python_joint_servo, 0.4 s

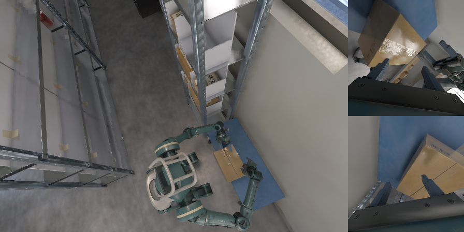R joints 74 33 -70 84 90 -77 97, 543 -83 198, 8 45 -89, -76 -55 -35, 80. L joints 37 19 -18 98 80 -99 68, 464 70 218, -6 -77 -63, 43 -59 68, 86. Torso joints 82. Base. Camera 220 -119 1619, -2 42 -91, 91 -36 -19
right.servo_j([1.288, 0.574, -1.215, 1.466, 1.564, -1.341, 1.701])
right.gripper.move(0.080)
left.servo_j([0.649, 0.333, -0.309, 1.714, 1.397, -1.734, 1.195])
left.gripper.move(0.086)
torso.move(0.082)
base.move(0.000, 0.000, 0.000)

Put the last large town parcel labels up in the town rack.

right.servo_j([1.235, 0.495, -1.141, 1.192, 1.765, -1.303, 1.942])
left.servo_j([0.631, 0.311, -0.233, 1.434, 1.709, -1.728, 1.430])
left.gripper.move(0.083)
